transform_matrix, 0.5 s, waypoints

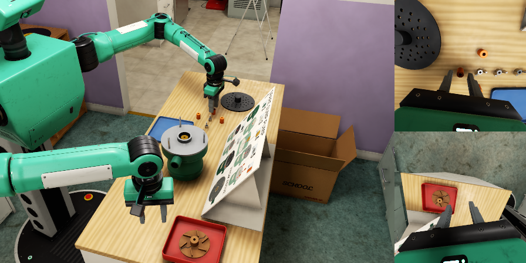R 687 -215 179, 1 0 -100, -86 -50 -1, 42. L 542 488 37, 0 0 -100, -2 -100 0, 36. Base. Camera 1014 -631 873, -34 70 -63, 90 45 1
right matrix: 0.504 -0.864 0.010 0.687 -0.864 -0.504 0.001 -0.215 0.005 -0.009 -1.000 0.179; gripper: 0.042
left matrix: 1.000 -0.015 -0.005 0.542 -0.015 -1.000 0.004 0.488 -0.005 -0.004 -1.000 0.037; gripper: 0.036
base: 0.000 0.000 0.000

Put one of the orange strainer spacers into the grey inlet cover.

right matrix: 0.504 -0.864 0.011 0.687 -0.864 -0.504 0.002 -0.215 0.004 -0.010 -1.000 0.179
left matrix: 1.000 -0.024 -0.004 0.542 -0.024 -1.000 0.003 0.489 -0.004 -0.003 -1.000 0.016
